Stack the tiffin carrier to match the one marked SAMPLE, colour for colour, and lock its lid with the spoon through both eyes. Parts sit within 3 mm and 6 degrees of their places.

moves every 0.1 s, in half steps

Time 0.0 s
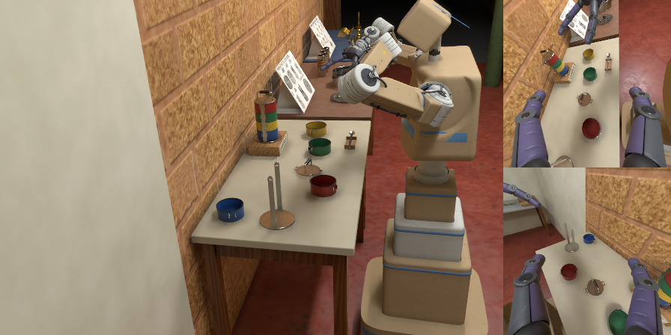C526 R572640742429539441437503577126t500426646i500574647e649645816 L580637689486558580594532494126t500575646i500426647e565608588

R501498497 L501498497
B503501501
B512504502
B522508504
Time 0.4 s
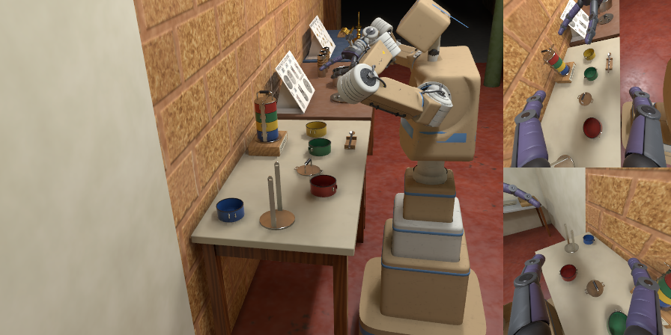C526 R569640742429538440436503577126t500426646i500574647e647645816 L578637689485558580594533494126t500575646i500426647e563608587

L495500498 B532512505
B538514506
B539514507
B536513506
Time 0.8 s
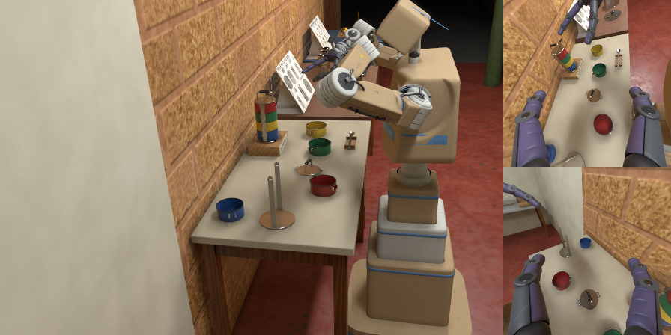C526 R550641739431539439435503576126t500426646i500574647e629645815 L560637686484558580595532496126t500575646i500426647e549608585

R510494499 B531511505
B521508504
B510504502
hold
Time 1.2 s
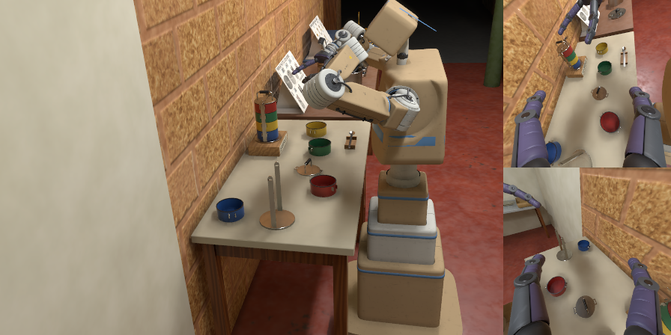C526 R543640737431539439434503575126t500426646i500574647e618644814 L552637685483558580595532497126t500575646i500426647e541608583

hold
hold
hold
hold
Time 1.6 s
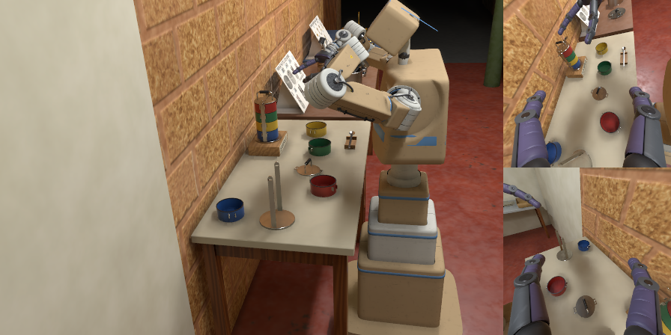C526 R543640737431539438434503575126t500426646i500574647e618645814 L552637685483558580595532496126t500575646i500426647e540608583

hold
hold
hold
hold
hold
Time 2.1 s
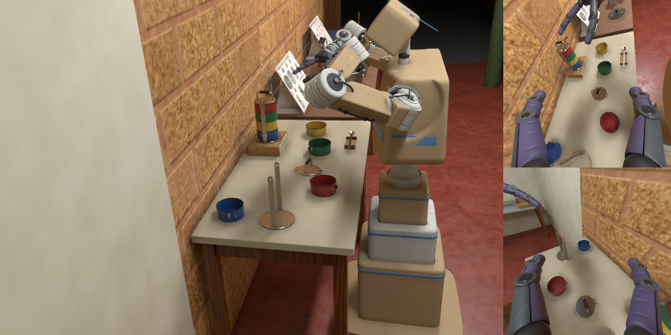C526 R543640737431539439434503575126t500426646i500574647e618645814 L553637685483558580595532497126t500575646i500426647e541608583

L492504494499496496500t500488500i500512500
L479514492499490490500
L458526488496484482500t500489500i500511500
L442534485494478477500t500493499i500510499
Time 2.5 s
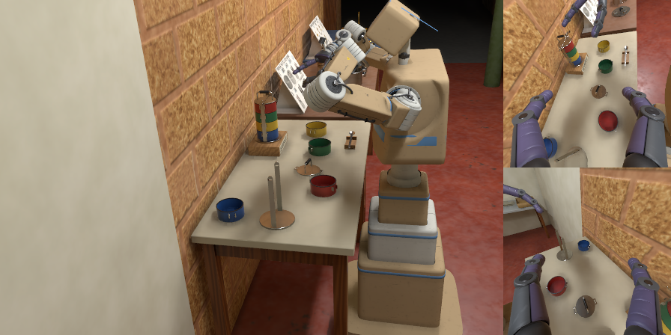C526 R543640737431539439434503575126t500426646i500574647e618645814 L548640684482560578597525502108t500562646i500438647e540611582

L429544481494470470500t500494500i500511500
L419550478494464468500t500495500i500511500
L415554478493462466500t500494500i500512500
L414554476493460466500t500493500i500512500
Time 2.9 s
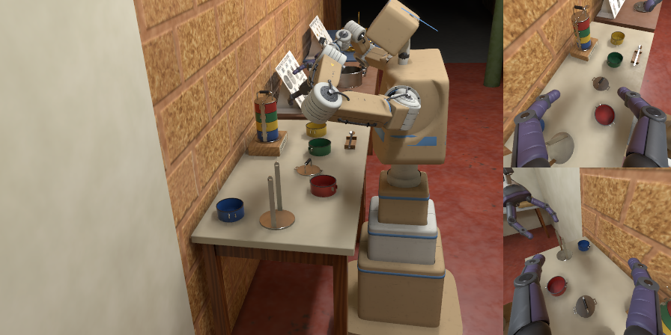C526 R543640737431539439434503575126t500426646i500574647e618645814 L531651680480568570597503524087t500555646i500451647e537618581

L416556475493458466500t500492500i500512500e496516499
L417560473494454468500t500492500i500512500e498506501
L420560469494450470500t500492500i500512500
L426562468494448470500t500492500i500512500
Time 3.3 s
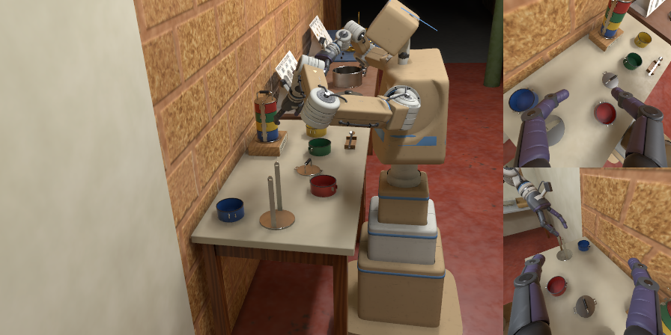C526 R543640737431539439434503575126t500426646i500574647e618644814 L513663675477576560583483553063t500545646i500465647e536621581

L427566465494446468500t500492500i500512500
L429568464494442470500t500489500i500511500e491510518
L436570460496438474500t500488500i500505500e493506517
L439572457496436474500t500488500i500504500
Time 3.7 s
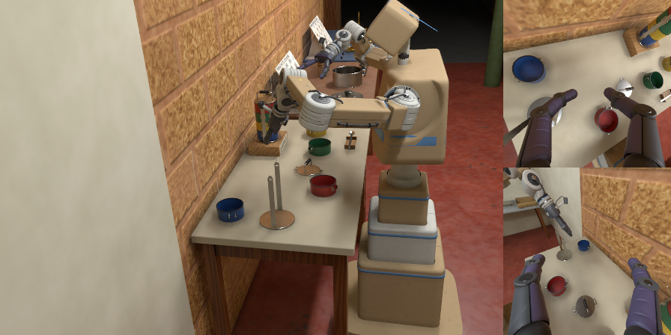C526 R543640737431539439434503575126t500426646i500574647e618645814 L499679667473584547550470581038t500532646i500478647e534625584

L443572456496434476500t500491500i500501500
L445574455496432480500t500495498i500511497
L447576454496428482500t500495500i500501500
L449576454499430485500t500495499i500507498
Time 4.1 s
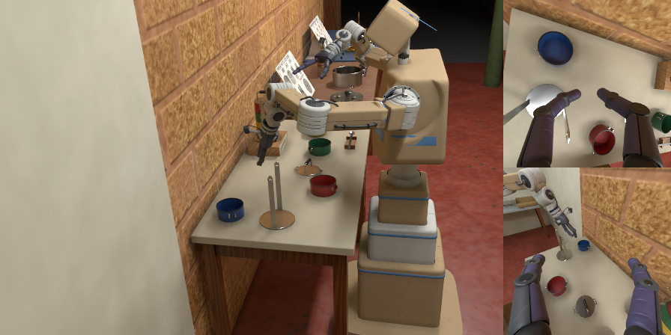C526 R543640737431539439434503575126t500426646i500574647e618645814 L486695657469590531501468595022t500523645i500484645e532630588

L447578454500428487500t500498501i500496501
L446576452499428492500
L450568457501434496500
L453566461501438497500
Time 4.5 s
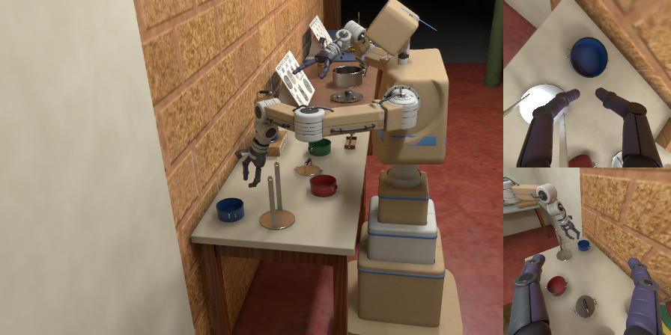C526 R543640737431539439434503575126t500426646i500574647e618644814 L475711648466593515454470583024t500521646i500481646e530638594

L462556466502446499500
L470542474501456502500
L479528482501470504500
L485518488501480504500
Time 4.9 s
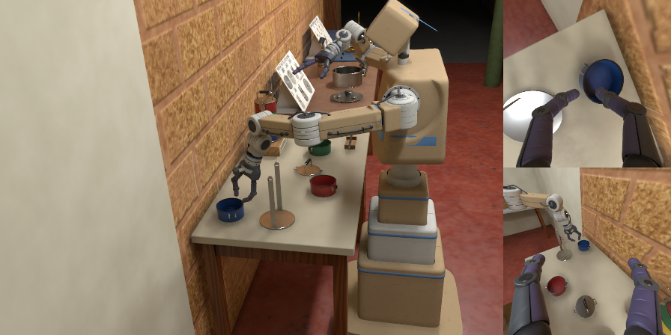C526 R543640737431539439434503575126t500426646i500574647e618644814 L468721641463593504429469564024t500521646i500480646e529644600

L494506494501490502500
hold
hold
hold
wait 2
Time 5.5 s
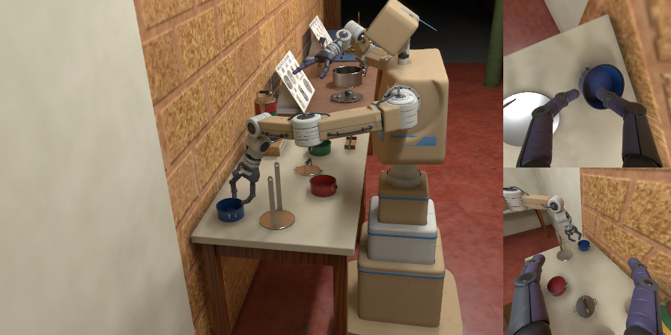C526 R543640737431539439434503575126t500426646i500574647e618644814 L467723641463593503427469561024t500521646i500480646e529645601

L504496499
hold
hold
L503496497
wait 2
L503508501500498500500
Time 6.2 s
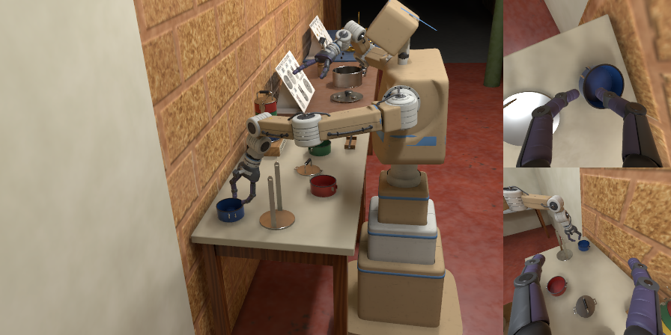C526 R543640737431539439434503575126t500426646i500574647e618645814 L467722641463593503427469561024t500521646i500480646e529645600

L504522505
L503536508
L503546509
L503548508
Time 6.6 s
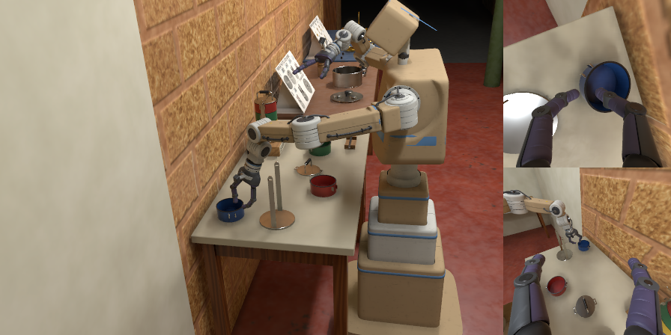C526 R543640737431539439434503575126t500426646i500574647e618644814 L467729642463593502426469560024t500521646i500480646e529649603

L503544503501498502500
L502532499
L503524497
hold
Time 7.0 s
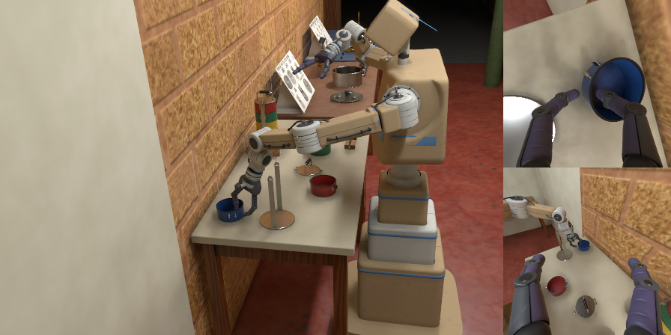C526 R543640737431539439434503575126t500426646i500574647e618644814 L467737643463593502426469560024t500521646i500480646e530653605

hold
hold
Lt500495500i500505500
hold
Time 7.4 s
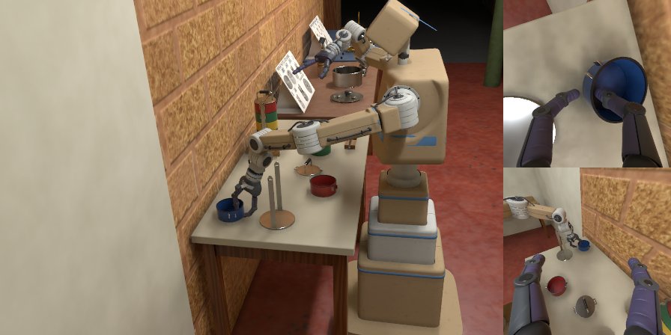C526 R543640737431539439434503575126t500426646i500574647e618644814 L467738643462593502426469560020t500519646i500482646e530653605

Lt500494500
Lt500495500i500505500
Lt500495500i500505500
Lt500495500i500505500
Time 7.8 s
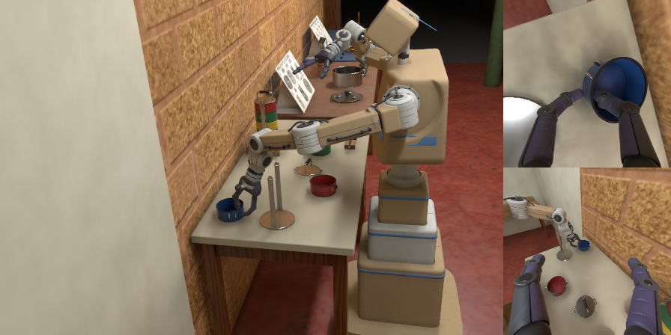C526 R543640737431539439434503575126t500426646i500574647e618645814 L467738643462593502426469559007t500512646i500488647e530653605

Lt500495500i500505500
Lt500495500i500505500
Lt500499500i500505500
Lt500498499i500501499
Lt500490495i500513493
Lt500481490i500524486
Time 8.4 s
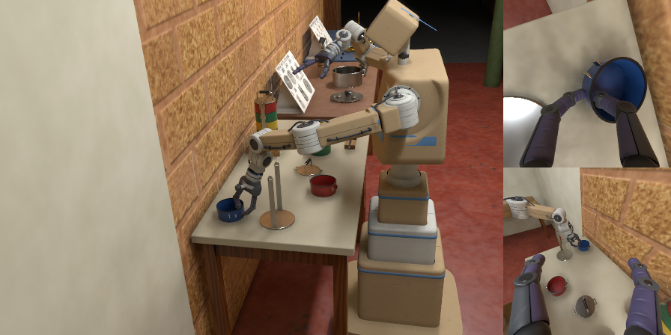C526 R543640737431539439434503575126t500426646i500574647e618645814 L467738643462593502426469559001t500509646i500492647e530653605

Lt500477486i500532480
Lt500478487
Li500530481
hold
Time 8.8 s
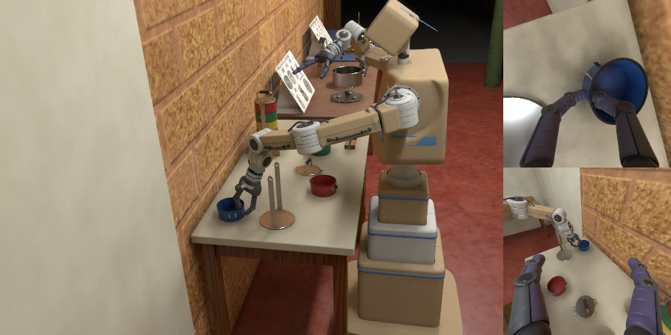C526 R543640737431539439434503575126t500426646i500574647e618644814 L467738643463593502426469560000t500506645i500493645e530653605

hold
L502484499
L502468499500502500500
L505446496500504500500
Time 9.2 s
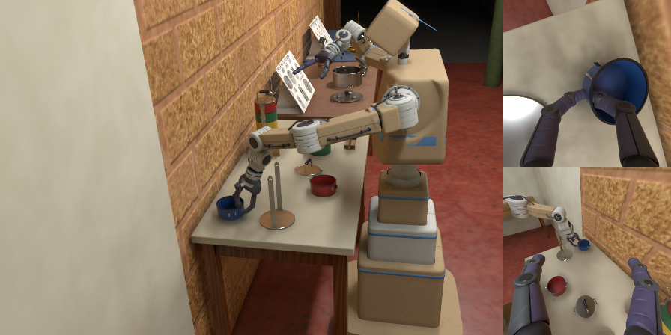C526 R543640737431539439434503575126t500426646i500574647e618644814 L467735643463593502426469560000t500506645i500493645e530652605

L511426494502506499500
L517406488504510501500
L523396486504514501500
L526392483504516501500
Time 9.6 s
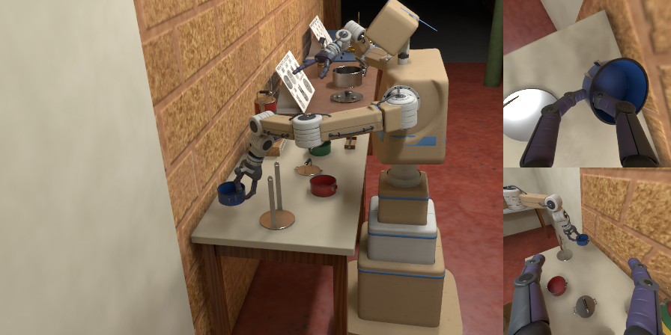C526 R543640737431539438434503575126t500426646i500574647e618645814 L469720642462592506430467563000t500506645i500493645e530643596

Re497502499 L527392485506516498500e511434456
L527390485506518498500e516420459
L529394484506518498500e521418461
L537396479506518498500e529420459
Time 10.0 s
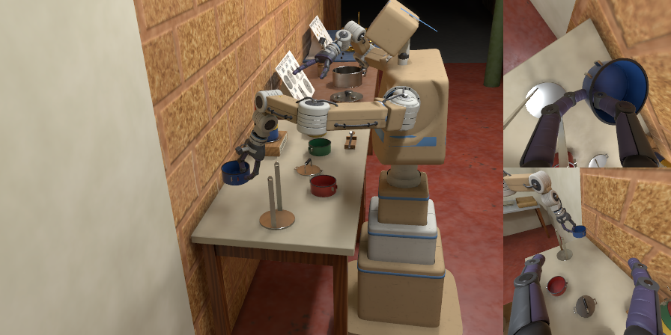C526 R543640737431539438434503575126t500426646i500574647e618645814 L475696639463592514439465571000t500506645i500493645e533628586

L548400478506520498500e537418454
L569426473504520499500e545432445
L587448471504518499500e548454436
L593476469503516497500e543484438
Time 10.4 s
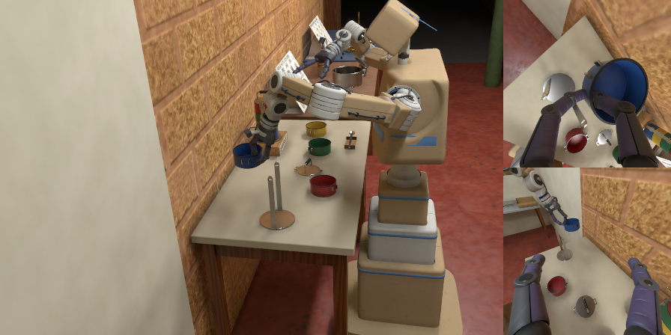C526 R543640737431539438434503575126t500426646i500574647e618645814 L488681634465591522449462578000t500506645i500494645e542614574

L592492472501514497500
L580500476499512498500
L563500481499508498500e527500466
L546500487501506497500e522494478
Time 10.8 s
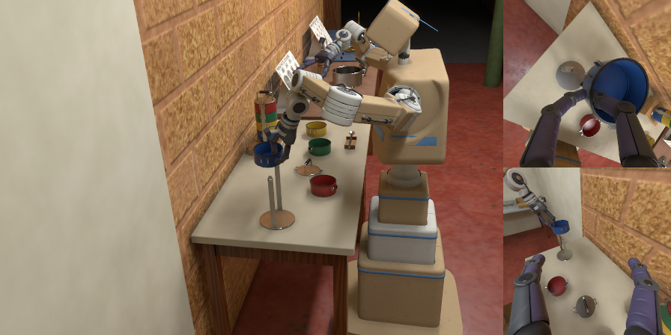C526 R543640737431539438434503575126t500426646i500574647e618645814 L504680629467591524456462581000t500506645i500494645e549614564

L533500491501504497500e515494489
hold
L508498497
hold
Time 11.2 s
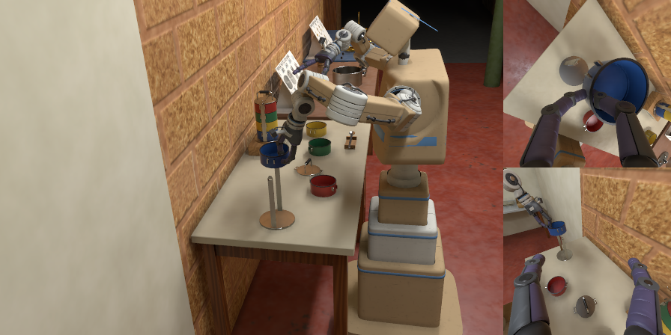C526 R543640737431539439434503575126t500426646i500574647e618645814 L508680628468591525457462582000t500506645i500494645e552614561

hold
L497504492499498498500
L491512486497498497500
L491518484497496497500
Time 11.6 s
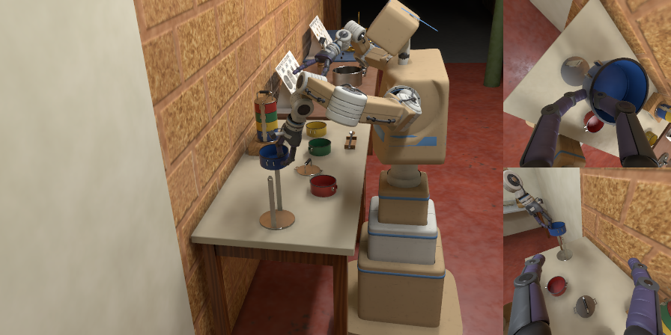C526 R543640737431539439434503575126t500426646i500574647e618645814 L507682626470592524455464582000t500506645i500494645e551614561

L494518487
L497516491
L500514494
L503514495
